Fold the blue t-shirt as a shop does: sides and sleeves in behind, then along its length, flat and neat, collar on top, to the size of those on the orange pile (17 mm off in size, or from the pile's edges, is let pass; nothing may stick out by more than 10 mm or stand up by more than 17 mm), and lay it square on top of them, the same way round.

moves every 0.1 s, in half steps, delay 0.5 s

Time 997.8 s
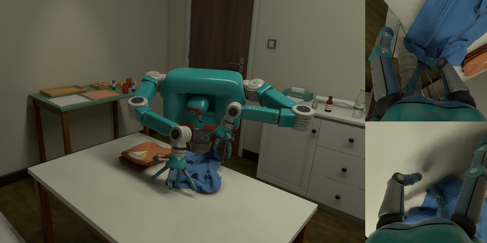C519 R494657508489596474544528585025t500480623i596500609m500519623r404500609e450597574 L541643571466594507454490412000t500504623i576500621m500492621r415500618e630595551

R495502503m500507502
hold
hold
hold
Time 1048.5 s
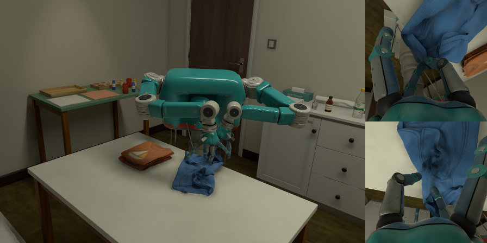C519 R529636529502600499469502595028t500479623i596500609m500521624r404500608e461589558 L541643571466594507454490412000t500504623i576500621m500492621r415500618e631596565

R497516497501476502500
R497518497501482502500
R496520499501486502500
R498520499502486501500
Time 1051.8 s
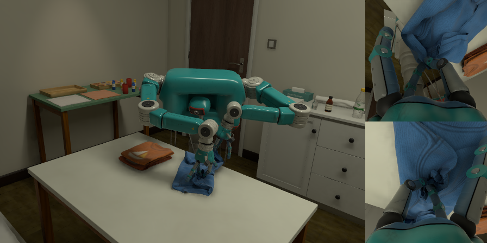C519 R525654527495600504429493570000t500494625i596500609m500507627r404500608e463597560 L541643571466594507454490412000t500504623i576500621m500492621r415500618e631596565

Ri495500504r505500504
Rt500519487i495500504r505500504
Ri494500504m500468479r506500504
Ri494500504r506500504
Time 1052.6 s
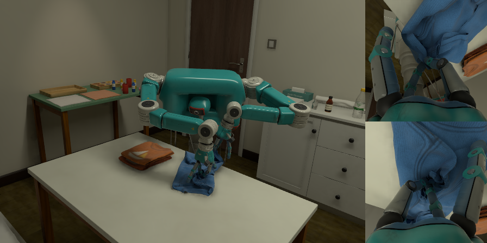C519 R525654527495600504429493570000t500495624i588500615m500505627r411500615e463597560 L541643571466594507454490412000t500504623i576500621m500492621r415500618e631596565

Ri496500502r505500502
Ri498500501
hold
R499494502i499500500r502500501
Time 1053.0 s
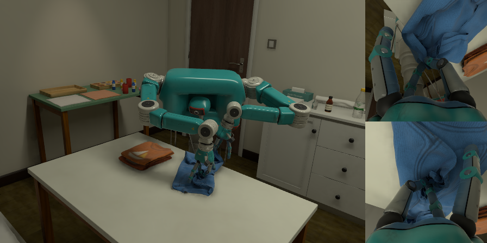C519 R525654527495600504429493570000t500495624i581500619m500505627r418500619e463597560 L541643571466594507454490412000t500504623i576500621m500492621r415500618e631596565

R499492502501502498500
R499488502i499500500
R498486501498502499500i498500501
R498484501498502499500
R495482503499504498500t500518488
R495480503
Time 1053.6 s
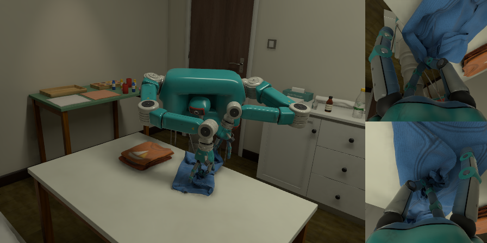C519 R525654527495600505429493570000t500495624i577500621m500505627r424500621e463597560 L541643571466594507454490412000t500504623i576500621m500492621r415500618e631596565

R495480503499502498500
R491480504497504497500
R486480504497506497500
R486482504499506498500
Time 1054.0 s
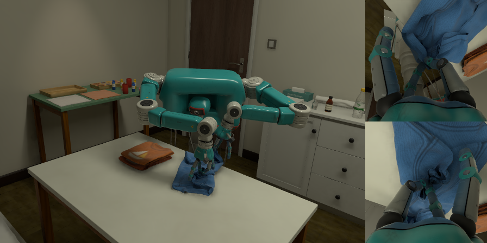C519 R524651527496600504430494571000t500496624i575500622m500505627r425500622e462596560 L541643571466594507454490412000t500504623i576500621m500492621r415500618e631596565

R486484504499506498500e480490498
R484486504499506498500
R484488504498504499500
R489492503498504499500
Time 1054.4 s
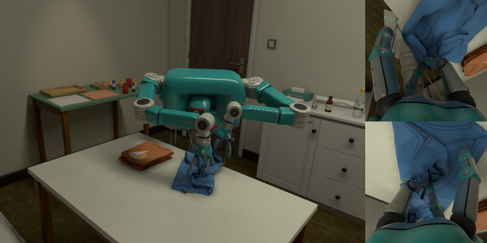C519 R523648528498600503431497573000t500496624i575500622m500505627r425500622e458594559 L541643571466594507454490412000t500504623i576500621m500492621r415500618e631596565

R493492502
R495494503
hold
hold
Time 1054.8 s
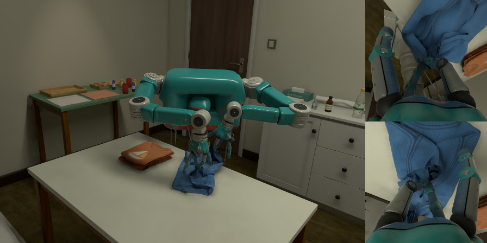C519 R519645528500600501435499576000t500496624i575500622m500505627r425500622e454593559 L541643571466594507454490412000t500504623i576500621m500492621r415500618e631596565

hold
R499498504
R496498507499500498500
R493498509
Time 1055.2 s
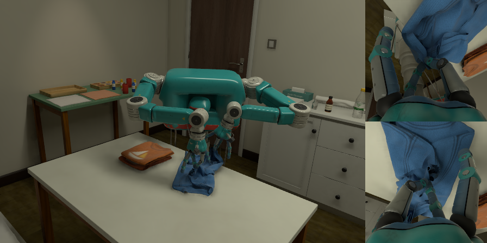C519 R517643528500600500436500577000t500496624i575500622m500505627r425500622e451592559 L541643571466594507454490412000t500504623i576500621m500492621r415500618e631596565

R491500510499500498500
R492502514499500498500
R489502516497500497500
R487504517497500497500
R487506517497500497500
R487508515495502496500
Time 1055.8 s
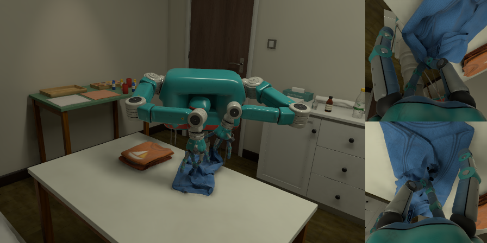C519 R517644529501600500436501577000t500496624i575500622m500505627r425500622e449593559 L541643571466594507454490412000t500504623i576500621m500492621r415500618e631596565

R487510515495500495500
R487512515495500495500
R492512514495500495500
R492512512495500495500
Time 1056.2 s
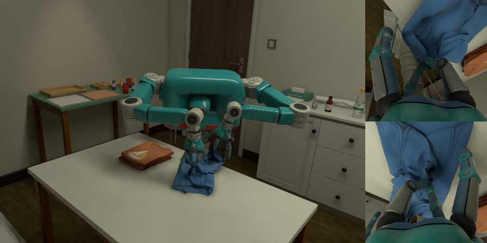C519 R514645532503600498436504577000t500496624i575500622m500505627r425500622e445594560 L541643571466594507454490412000t500504623i576500621m500492621r415500618e631596565

R493510509497500497500
R494508507497500497500
R496504505
hold
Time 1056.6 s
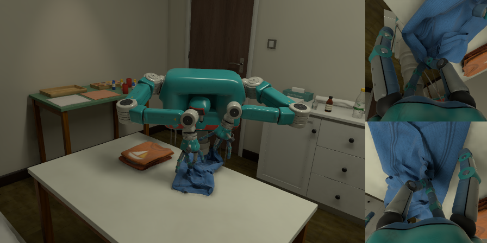C519 R512647534506600494437508577000t500497624i575500622m500505627r425500622e439597562 L541643571466594507454490412000t500504623i576500621m500492621r415500618e631596565

hold
hold
hold
R496502505501498504500t500515490i502500499m500472482r498500499
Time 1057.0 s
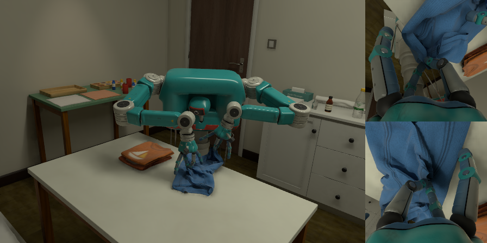C519 R510650536509599491437513577000t500497624i575500622m500505627r425500622e435599564 L541643571466594507454490412000t500504623i576500621m500492621r415500618e631596565

R496506507502498507500t500502496i510500494m500488492r491500495
R496506507504500507500t500488499i514500492m500508497r483500490
R494504507507500506500t500484500i518500488m500517498
R492504506507500506500t500482501i514500491m500522497r489500493
R492502506507500506500t500489501m500515498r492500494
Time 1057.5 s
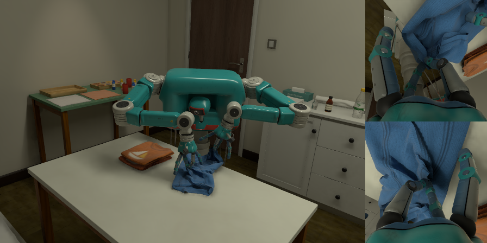C519 R510651537509599490437513577000t500497624i575500622m500505627r425500622e435599564 L541643571466594507454490412000t500504623i576500621m500492621r415500618e631596565

R492500506507500506500t500496500m500506498
R490498506507500506500t500501500i502500498m500500499
R488498505507500506500i501500499
R488496505507500506500t500505498m500494498
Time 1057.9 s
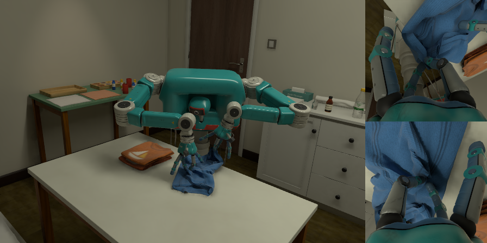C519 R509653538504600495436507577013t500485623i590500613m500512625r410500613e436599563 L541643571466594507454490412000t500504623i576500621m500492621r415500618e631596565

R488494505507500506500t500510496i496500504m500486494r503500502
R488490505507500506500t500513494i495500504m500481491r506500505
R491486504507502506500t500496502i501500499m500504502r499500499
R493482502507502506500
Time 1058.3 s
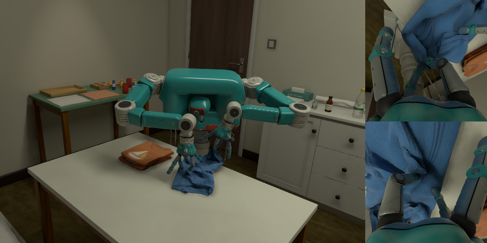C519 R506653539500600500436500577030t500479623i596500609m500522623r404500609e437599563 L541643571466594507454490412000t500504623i576500621m500492621r415500618e631596565

R495478503i504500497
R498474501
R500474500498506499500
R502478499497510497500
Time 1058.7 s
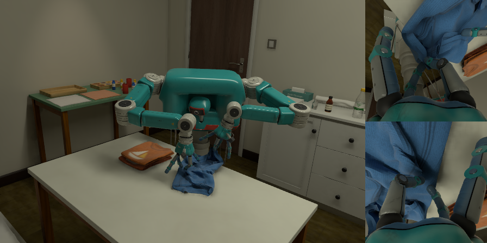C519 R504653540496600505436494576010t500488620i594500611m500511618r407500611e437598563 L541643571466594507454490412000t500504623i576500621m500492621r415500618e631596565

R502480499497512497500
R505480497494514498500
R505478497494514498500
R505478497497514497500
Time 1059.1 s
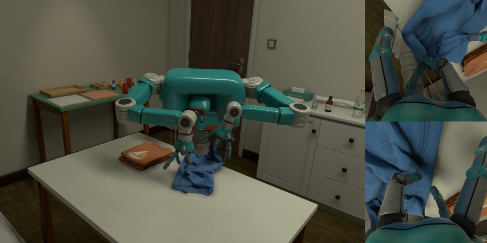C519 R503648540493599507437490577027t500479623i597500608m500520623r404500609e438596562 L541643571466594507454490412000t500504623i576500621m500492621r415500618e631596565

R507480498497514497500
R507480498496514499500
R509480498496518499500
R509480498498524499500
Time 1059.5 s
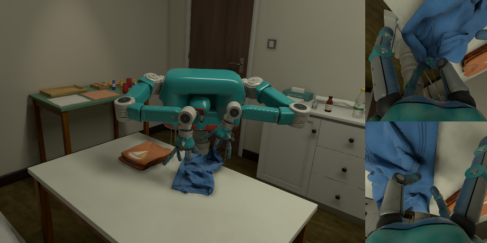C519 R504644539496600505445494583028t500479623i596500608m500521623r404500608e437594562 L541643571466594507454490412000t500504623i576500621m500492621r415500618e631596565

R509480498498526499500
R509478496499526498500
R511480497499526498500
R511480497498526499500
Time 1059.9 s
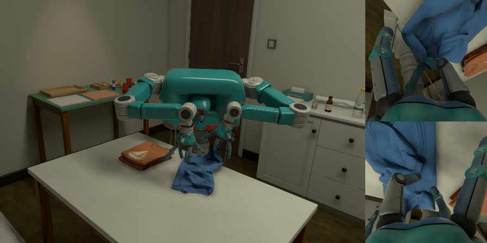C519 R505640538498600502455497589028t500479623i596500608m500521623r404500608e438592562 L541643571466594507454490412000t500504623i576500621m500492621r415500618e631596565

R513480497498526499500
R513480497498526499500
R513480497498526499500
R515480498498526499500
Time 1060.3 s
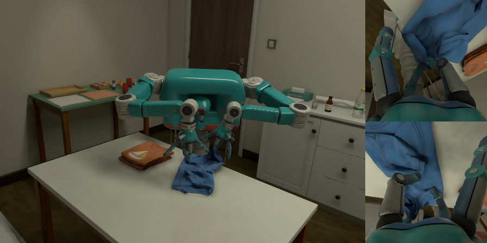C519 R507636537499600502473498596028t500479623i596500608m500521623r404500608e439591561 L541643571466594507454490412000t500504623i576500621m500492621r415500618e631596565

R517478499498526499500
R515480498499524498500
R509488498499516498500
hold
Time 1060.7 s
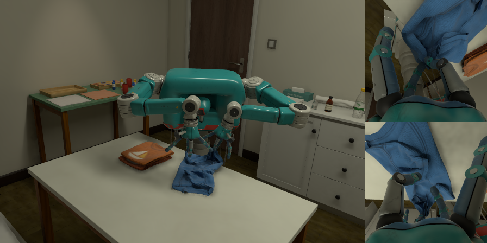C519 R510632537499600501493499600028t500479623i596500608m500521623r404500608e442589560 L541643571466594507454490412000t500504623i576500621m500492621r415500618e631596565

hold
R499496502
hold
R504498499499496502500
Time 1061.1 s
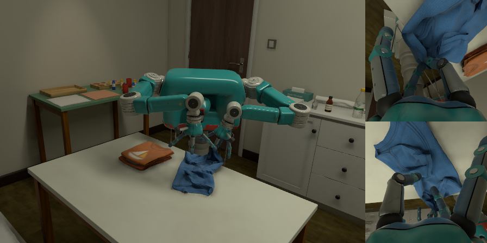C519 R513628536500600500512500599028t500479623i596500608m500521623r404500608e445587559 L541643571466594507454490412000t500504623i576500621m500492621r415500618e631596565

R509498496499492502500
R516500496500486500500
R520500495500482500500
R523502492502480501500
R526502489502476501500
R528504489499472502500
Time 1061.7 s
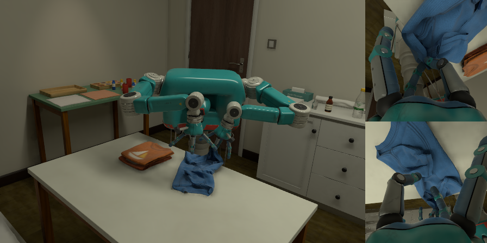C519 R513628536500600500512500599028t500479623i596500608m500521623r404500608e446587559 L541643571466594507454490412000t500504623i576500621m500492621r415500618e631596565

R530506490499472502500
R530508490500470500500
R526510489500470500500
R524510490499470502500
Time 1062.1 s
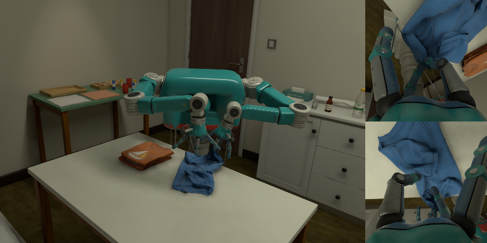C519 R518629534500600500499500600028t500479623i596500608m500521623r404500608e450587559 L541643571467594507454490412000t500504623i576500621m500492621r415500618e631596565

R525510492499470502500
R523512492502472501500
R521514493502474501500
R521516493500474500500
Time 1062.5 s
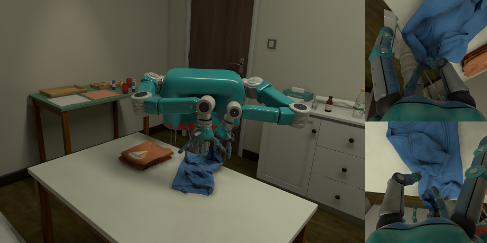C519 R524631531499600501477499597028t500479623i596500608m500521623r404500608e458586558 L541643571466594507454490412000t500504623i576500621m500492621r415500618e631596565

R520516495500476500500
R518518497500476500500
R514518496500478500500
R511516497502482501500
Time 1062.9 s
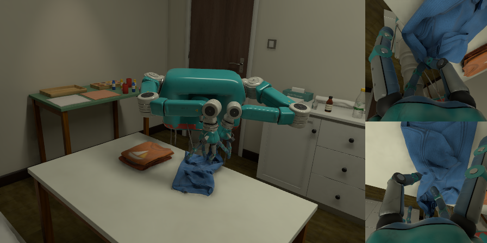C519 R530634529498600502456498590028t500479623i596500608m500521623r404500608e464587558 L541643571466594507454490412000t500504623i576500621m500492621r415500618e631596565

R511512499500484500500
R508510500500486500500
R504506499499492502500
R502502501499496502500
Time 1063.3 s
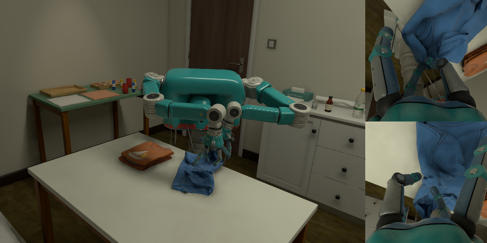C519 R534639527498600502439497579028t500479623i596500608m500521623r404500608e470588559 L541643571466594507454490412000t500504623i576500621m500492621r415500618e631596565

hold
hold
R499500504
R500502506
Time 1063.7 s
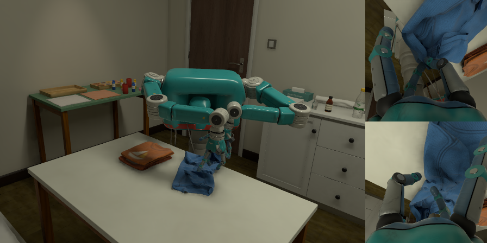C519 R536642527498600502430497572028t500479623i596500608m500521623r404500608e473590560 L541643571466594507454490412000t500504623i576500621m500492621r415500618e631596565

R500506508502500501500
R499510510
R501514513502500501500
R501516513501502502500
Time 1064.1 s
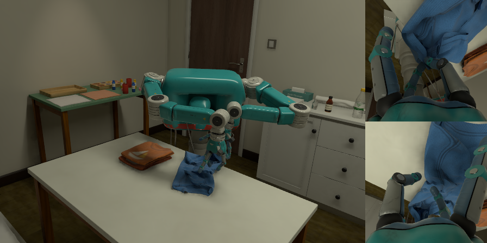C519 R536643527497600503428496570028t500479623i596500608m500521623r404500608e474590560 L541643571466594507454490412000t500504623i576500621m500492621r415500618e631596565

R499518512503502503500
R499518512503500503500e504504501
R497518510
R498518506502500501500
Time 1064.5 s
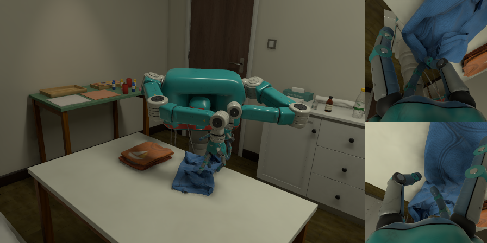C519 R536645528496600504428495570028t500479623i596500608m500521623r404500608e474591560 L541643571466594507454490412000t500504623i576500621m500492621r415500618e631596565

R498518506
R498516506501500502500
R499514504
R499512502
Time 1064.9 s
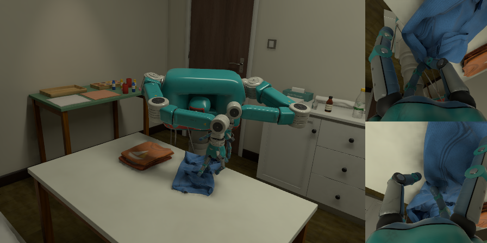C519 R536650531494600506429492570028t500479623i596500608m500521623r404500608e474593561 L541643571466594507454490412000t500504623i576500621m500492621r415500618e631596565

R499508502
R499504502
hold
R499498502
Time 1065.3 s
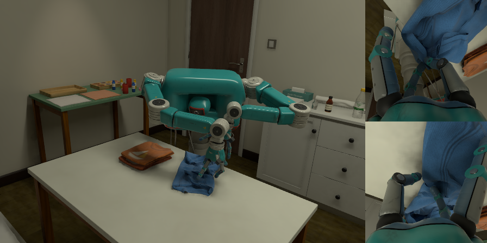C519 R536654532493600507429490570028t500479623i596500608m500521623r404500608e474595561 L541643571466594507454490412000t500504623i576500621m500492621r415500618e631596565

hold
hold
Rt500506500m500496501
hold
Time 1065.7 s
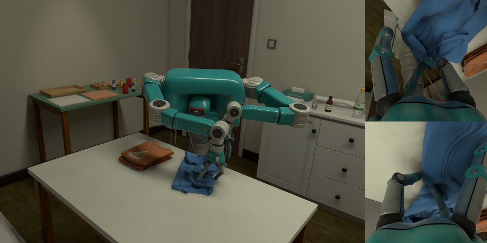C519 R536656532493600507429490570028t500479623i596500608m500521623r404500608e475596561 L541643571466594507454490412000t500504623i576500621m500492621r415500618e631596565

Rt500506500m500495500
Rt500506500m500494500
Rt500506500m500493500
Rt500506500
Rt500506499m500493499
Rt500506500m500493499
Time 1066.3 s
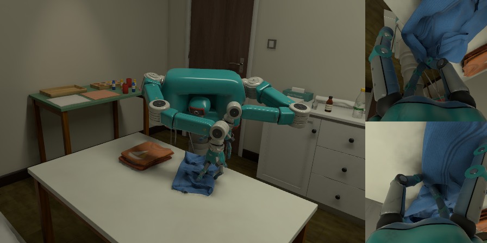C519 R536656532493600507429490570021t500484623i596500608m500518624r404500608e475596561 L541643571466594507454490412000t500504623i576500621m500492621r415500618e631596565

Rt500505500m500493499
Rt500505500m500494499
Rt500506499m500492501
Rt500507499m500491501
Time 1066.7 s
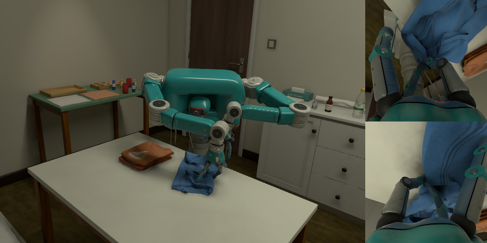C519 R536656532493600507429490570008t500491624i596500608m500512624r404500608e475596561 L541643571466594507454490412000t500504623i576500621m500492621r415500618e631596565

Rt500507497m500490498
Rt500514492i498500502m500482489r503500503
Rt500520488i495500504m500473484r505500504
Rt500522487i494500505m500471482
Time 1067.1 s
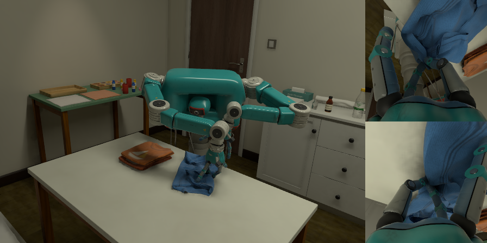C519 R536656532493600507429490570001t500494625i596500608m500509625r404500608e475596561 L541643571466594507454490412000t500504623i576500621m500492621r415500618e631596565

Ri494500504r505500504
Ri495500504r505500504
Ri495500504r505500504
Ri494500504r506500504
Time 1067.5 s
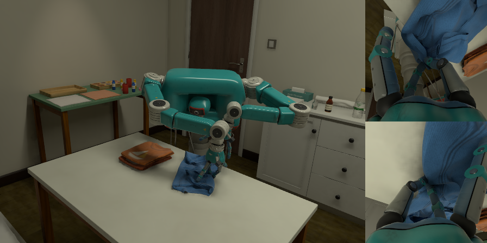C519 R536656532493600507429490570000t500494626i596500609m500507627r405500609e475596561 L541643571466594507454490412000t500504623i576500621m500492621r415500618e631596565

Rr506500504
Ri497500502r505500503
Ri496500502r505500503
Ri496500502
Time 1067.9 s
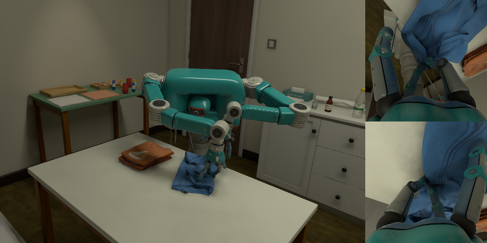C519 R536656532493600507429490570000t500494626i589500614m500507628r411500614e475596561 L541643571466594507454490412000t500504623i576500621m500492621r415500618e631596565

Ri497500502r503500502
Ri497500502
Ri497500501
Ri499500500
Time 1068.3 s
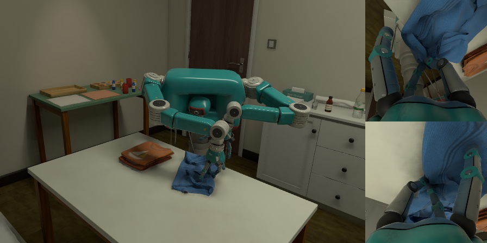C519 R536656532493600507429490570000t500494626i584500618m500507628r417500618e475596561 L541643571466594507454490412000t500504623i576500621m500492621r415500618e631596565

Rr499500499
Ri498500501
hold
Rr501500501
Ri498500501r503500501
Rr502500501
Rr500500499
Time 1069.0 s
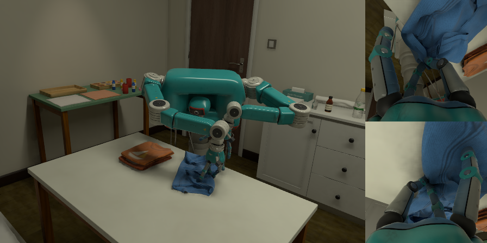C519 R536656532493600507429490570000t500494626i579500620m500507628r420500620e475596561 L541643571466594507454490412000t500504623i576500621m500492621r415500618e631596565

Rr501500500
Ri499500500r502500501
Rr503500501
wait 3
R502498501
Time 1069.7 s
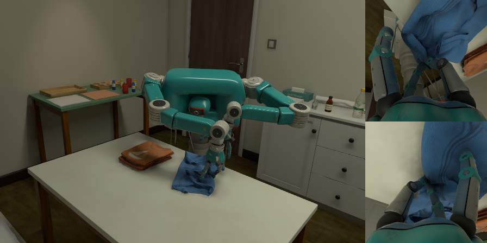C519 R536656532493600507429490570000t500494626i576500622m500507628r423500621e475596561 L541643571466594507454490412000t500504623i576500621m500492621r415500618e631596565

R504496501499500498500
R506496500
R508494500497500497500
R510492501495500496500
R511494499495500496500
R513496499497498497500
R513496499497498497500
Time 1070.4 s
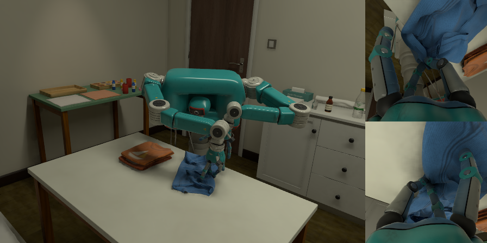C519 R536655532494600507429491570000t500494626i575500622m500507628r425500622e475596561 L541643571466594507454490412000t500504623i576500621m500492621r415500618e631596565

R513498499495500495500
R511498499
R508500500499500498500
R508498500499500498500
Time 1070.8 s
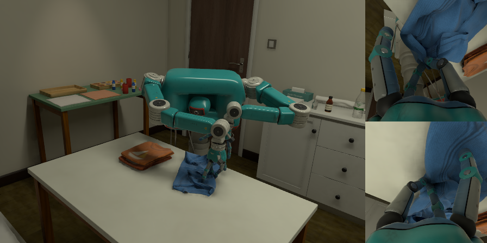C519 R539655531496600504429495570000t500494626i575500622m500507628r425500622e475596561 L541643571467594507454490412000t500504623i576500621m500492621r415500618e631596565

R506500502
R504498501498500499500
hold
hold
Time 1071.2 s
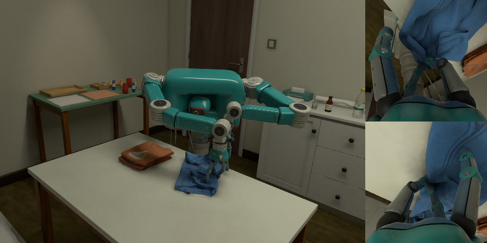C519 R541655530499600501428498570000t500494626i575500622m500507628r425500622e476596562 L541643571467594507454490412000t500504623i576500621m500492621r415500618e631596565

R499498502
hold
hold
hold
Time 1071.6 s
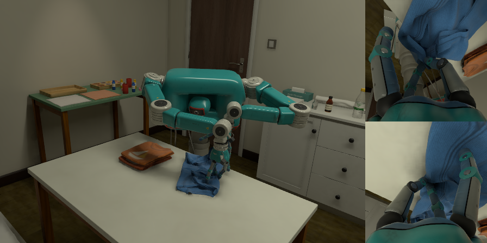C519 R542655530500600500428499570000t500494626i575500622m500507628r425500622e477596562 L541643571466594507454490412000t500504623i576500621m500492621r415500618e631596565

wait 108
R502496501
R504494499t500514491i505500498m500480487r495500498
R505494497499500498500t500496497i514500492m500499494r487500493
R505496497t500486497i513500493m500514497r483500490
R505496497t500483499i514500491m500517497r485500490
R507494496t500485499i511500492m500516498r490500492
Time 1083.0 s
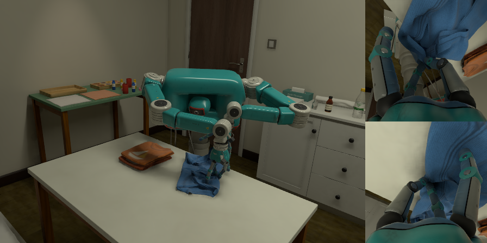C519 R542655530500600500428500570000t500494626i575500622m500507628r425500622e477596562 L541643571466594507454490412000t500504623i576500621m500492621r415500618e631596565

R505492495t500494500m500508499r494500495
R505490497m500502500
R505488497t500501500
R505484497
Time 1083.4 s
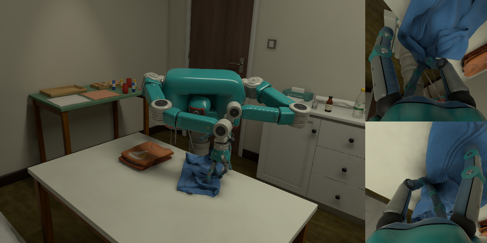C519 R543655530501600500428501570003t500491624i585500617m500508624r414500616e477596562 L541643571466594507454490412000t500504623i576500621m500492621r415500618e631596565

R505480497
R504476499499502502500
R494472500500510500500
R481468503500518500500
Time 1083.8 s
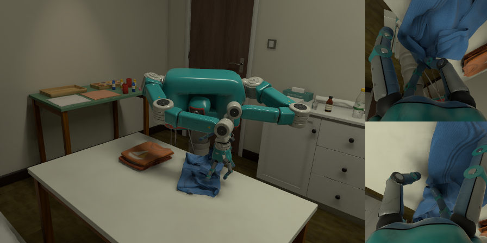C519 R544654529501600500428501570031t500477623i595500609m500522623r404500609e479595562 L541643571467594507454490412000t500504623i576500621m500492621r415500618e631596565

R474468503500520500500
R476468504500520500500
R478470504500522500500
R478472504500522500500
